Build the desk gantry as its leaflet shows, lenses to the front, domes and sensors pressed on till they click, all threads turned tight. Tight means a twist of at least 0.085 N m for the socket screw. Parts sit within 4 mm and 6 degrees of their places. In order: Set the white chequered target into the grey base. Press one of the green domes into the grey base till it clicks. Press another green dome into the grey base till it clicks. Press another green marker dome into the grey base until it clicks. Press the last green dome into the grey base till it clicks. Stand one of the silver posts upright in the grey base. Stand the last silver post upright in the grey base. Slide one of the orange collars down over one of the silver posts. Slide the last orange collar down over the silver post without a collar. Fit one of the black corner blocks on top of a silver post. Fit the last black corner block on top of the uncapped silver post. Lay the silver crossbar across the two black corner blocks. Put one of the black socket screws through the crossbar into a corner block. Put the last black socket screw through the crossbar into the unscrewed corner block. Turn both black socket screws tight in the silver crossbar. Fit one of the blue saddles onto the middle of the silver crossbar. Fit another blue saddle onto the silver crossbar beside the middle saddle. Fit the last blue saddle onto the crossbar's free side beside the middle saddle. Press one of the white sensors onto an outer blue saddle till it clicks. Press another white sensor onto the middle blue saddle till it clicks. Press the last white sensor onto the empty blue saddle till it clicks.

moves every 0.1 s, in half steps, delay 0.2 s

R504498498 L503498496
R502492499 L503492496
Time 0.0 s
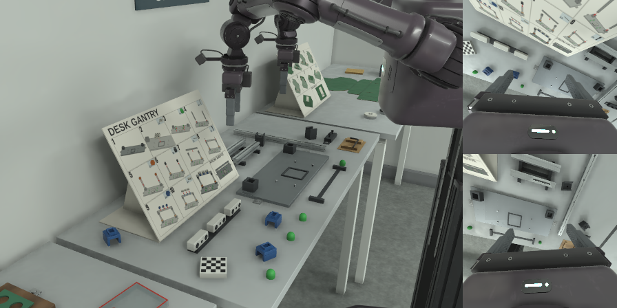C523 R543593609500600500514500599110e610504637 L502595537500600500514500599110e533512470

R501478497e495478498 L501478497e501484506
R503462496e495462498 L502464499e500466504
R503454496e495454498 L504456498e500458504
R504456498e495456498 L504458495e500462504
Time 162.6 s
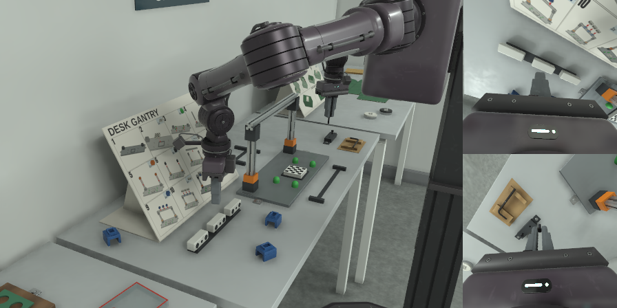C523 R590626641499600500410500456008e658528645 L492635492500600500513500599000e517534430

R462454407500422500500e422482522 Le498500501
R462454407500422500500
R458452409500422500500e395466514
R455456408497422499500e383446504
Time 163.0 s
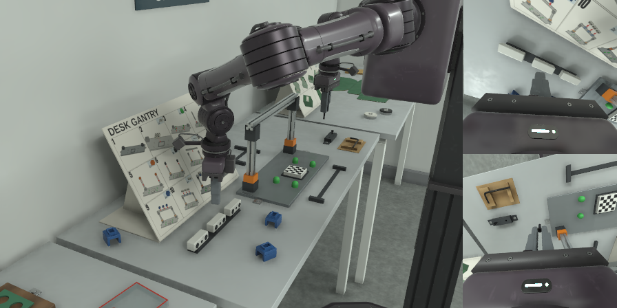C523 R580614618499600501458501409008e640524651 L492635492500600500513500599000e517534430

R452456410497422499500e375428488
R450460416500422500500e376430473
R445464418500422500500e382442464
R436466418498420501500e390438448
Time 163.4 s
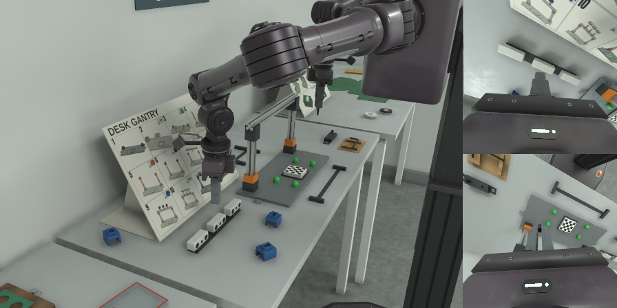C523 R571605601500600500510500401008e620514650 L492635492501600500513500599000e517534430

R430470421498420501500e398442437
R426474426500422500500e406460436
R424476426500422500500e414474434
R423476429498422501500e426476430
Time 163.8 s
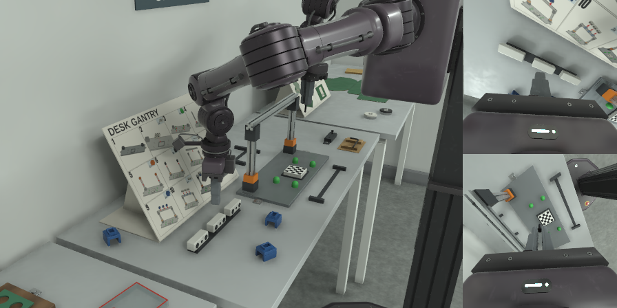C523 R557598583500600500566501425008e595500639 L492635492501600500513500599000e517534430

R422476432498422501500
R422476432499422503500
R424478431501422502500
R425480433500424500500
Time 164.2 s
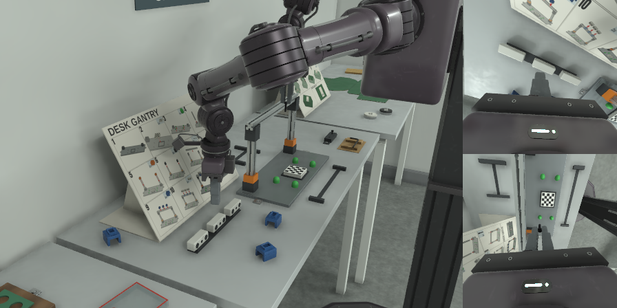C523 R536592565500600500598500483008e575493619 L492635492501600500513500599000e517534430

R430484437500428500500
R443492450499440503500
R458500463499456503500
R477504481500474500500
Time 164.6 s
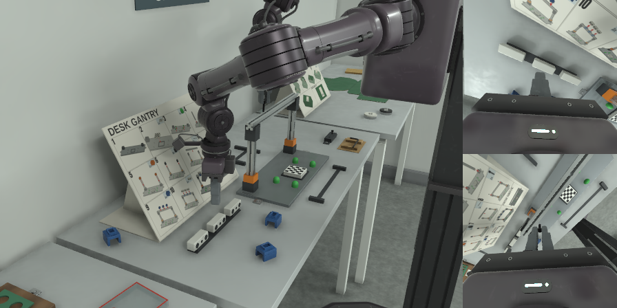C523 R520588550500600500593500538008e566490601 L492635492501600500513500599000e517534430

R491506491500486500500
R498504496
hold
hold
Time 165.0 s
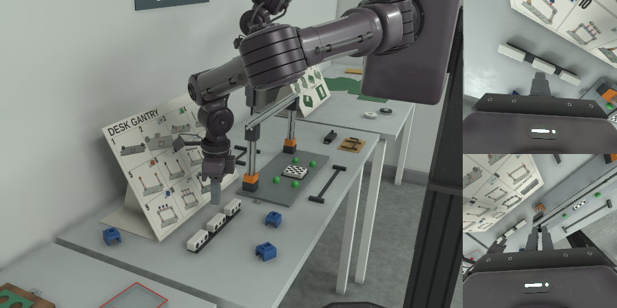C523 R515590546500600500584500554008e564491596 L492635492501600500513500599000e517534430

hold
hold
R506500504
hold
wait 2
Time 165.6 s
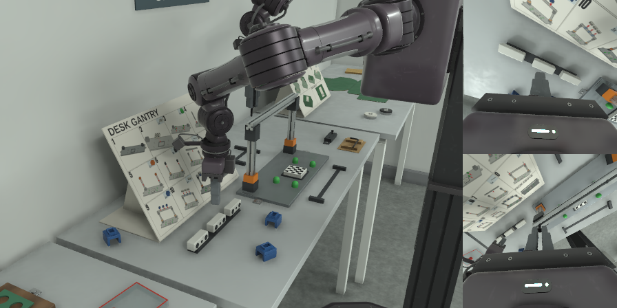C523 R515590546500600500584500554008e564491596 L492635492501600500513500599000e517534430

hold
hold
R504498503
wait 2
R505504497498500501500
R507510496497500499500
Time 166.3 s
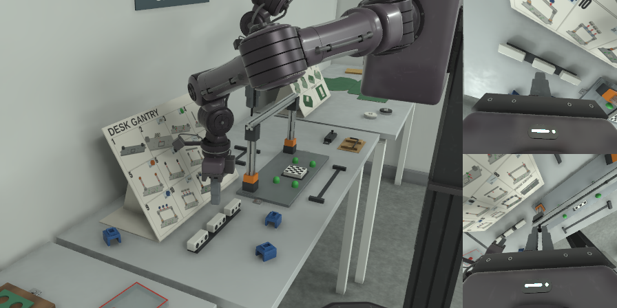C523 R515590546500600500584500554008e564491596 L492635492501600500513500599000e517534430

R505512497
R505514497
R506514499
R504514500
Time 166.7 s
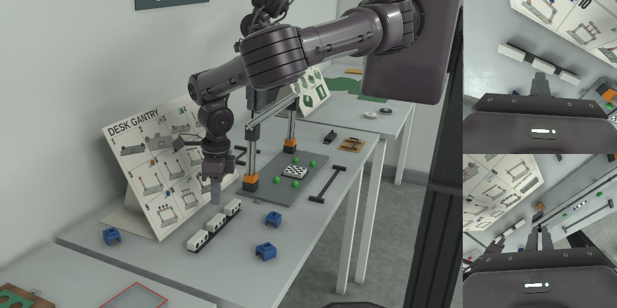C523 R515592546500600499584500554008e564493597 L492635492501600500513500599000e517534430

R503514501
R503516501
R503514501
R503512501
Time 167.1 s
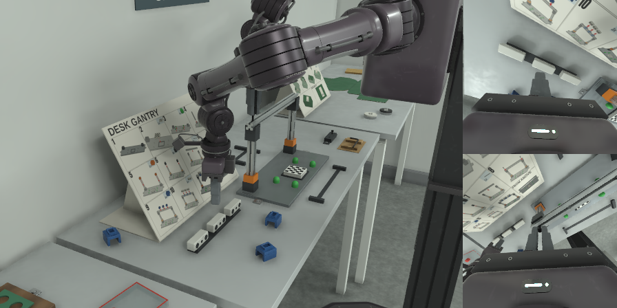C523 R516596545500600499584500554008e563495596 L492635492501600500513500599000e517534430

R503508501
R503504501
hold
hold
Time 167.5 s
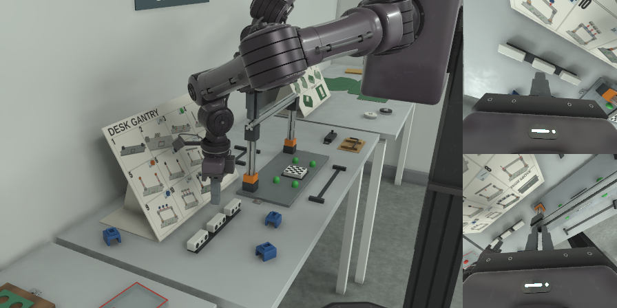C523 R516598545500600499584500554008e562496596 L492635492501600500513500599000e517534430

R503504501499546498500
R503504501499592498500
R503502501500608500500
R505502502500608500500
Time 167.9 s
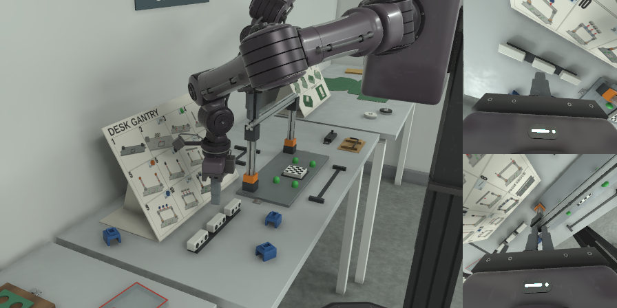C523 R516598545501600499595500532008e562497597 L492635492501600500513500599000e517534430

R505502502499608498500
R503502501499610498500e495518503
R503502501501610497500e495508496
R504502500501610497500e498498492
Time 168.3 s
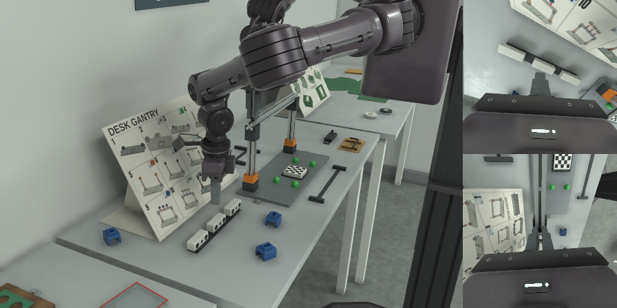C523 R515598546500600498583499444008e560504601 L492635492501600500513500599000e517534430

R504502500502610499500e497504495
R504502503502608499500e498504496
R504502503499608498500e497506499
R505502502499608498500e496506497
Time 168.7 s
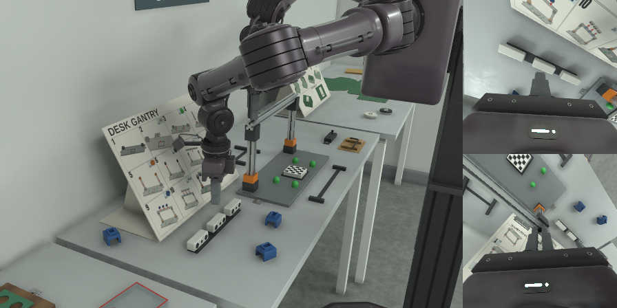C523 R515598546500600499515499401008e560504600 L492635492501600500513500599000e517534430

R504502500501610497500e497502495
R504502500501610497500e497504495
R504502500502608499500e499498494
R503502501502608499500e498502496
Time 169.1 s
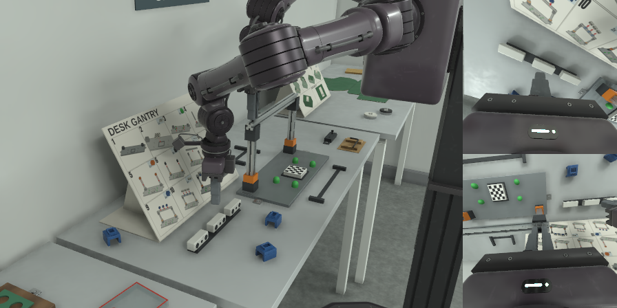C523 R516598546501600499445499416008e560504601 L492635492501600500513500599000e517534430

R503502501499610498500e498502496
R504502503499610498500
R505502502501608497500e496508497
R504502500501610497500e498498492
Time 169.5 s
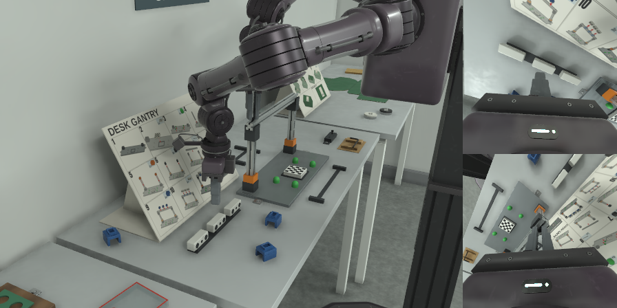C523 R516598546501600499400500493008e560505601 L492635492501600500513500599000e517534430

R504502500502610499500e497502495
R504502500502608499500e498500496
R504502500499608498500e498502496
R504502500499610498500e498502496
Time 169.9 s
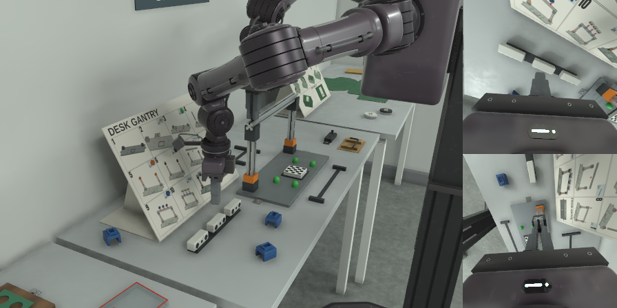C523 R516598546500600499427501569008e560504601 L492635492501600500513500599000e517534430

R504502500499610498500
R504502500499602498500
R504502500499564498500e496516500
hold
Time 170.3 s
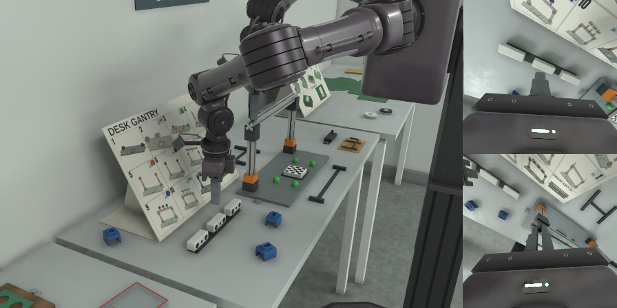C523 R516598545500600499499501600008e560507602 L492635492501600500513500599000e517534430

hold
R503502501500500500500
R504502503500500500526
hold
hold
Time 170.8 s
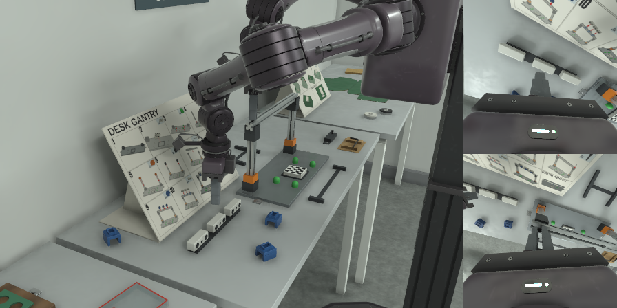C523 R516598546500600499509501600008e560507602 L492635492501600500513500599000e517534430

hold
hold
hold
R504496500
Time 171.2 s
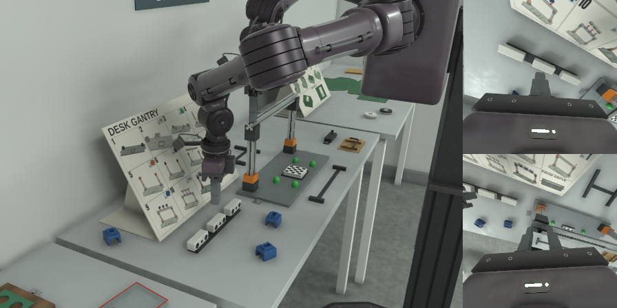C523 R516599546501600499509501600034e560507602 L492635492501600500513500599000e517534430

R505488502500498500500
R512480505500494500500
R528476515500484500500
R547476525500472500500e524460526
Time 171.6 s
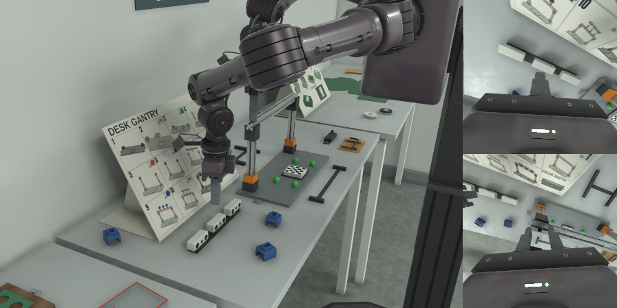C523 R516597546501600499508501600034e560507602 L492635492501600500513500599000e517534430

R567480538500456500500e537450537
R583486548500446500500
R589496555500438500500
R586506564500434500500
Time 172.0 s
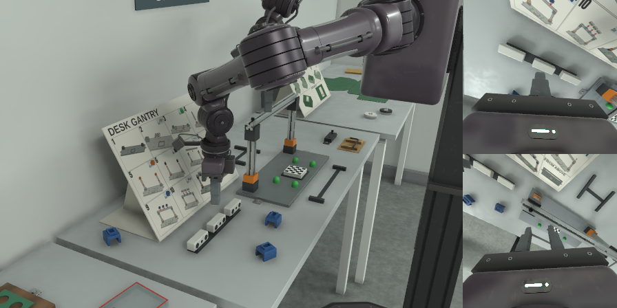C523 R527593552501600499481501598034e566499609 L492635492501600500513500599000e517534430

R583514570500432500500
R577520575502432499500e561490558
R569526582502432499500e564504559
R562530585500434500500
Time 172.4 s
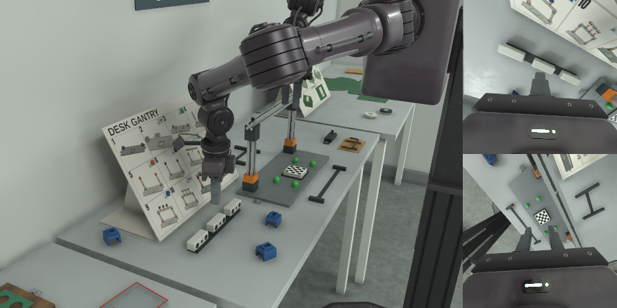C523 R548595569501600500431501572034e582495627 L492635492501600500513500599000e517534430

R559536589500434500500
R553538590500434500500
R550538589500434500500
R550536589503434501500e594552551
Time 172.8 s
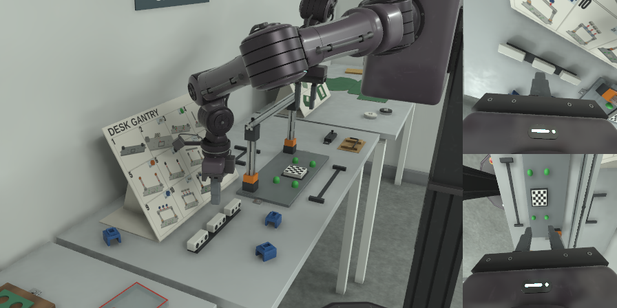C523 R560603588501600500405501530034e599500641 L492635492501600500513500599000e517534430

R551536591503434501500e602570545
R554538592502434499500e609566532
R553538590500432500500e609558516
R551538591500432500500e608554505
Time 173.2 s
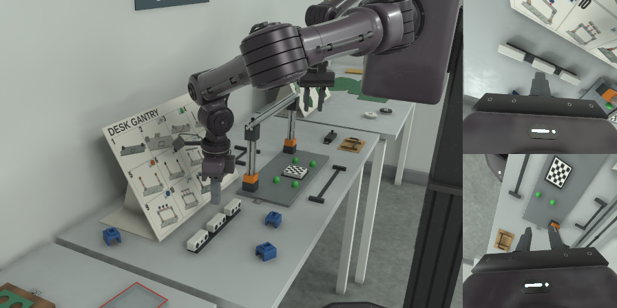C523 R569611606500600500401500487034e616509649 L492635492501600500513500599000e517534430

R550538589501434502500e600552494
R550538589501434502500e595546487
R550538589501432502500e581536483
R551538591502432499500e563524479
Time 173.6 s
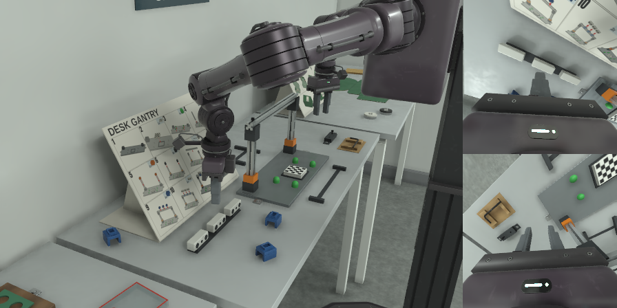C523 R580619625500600500420500441034e641521650 L492635492500600500513500599000e517534430

R550536589502434499500e549516482
R549536587500434500500e537510484
R547538584501436502500
R544540577501440502500
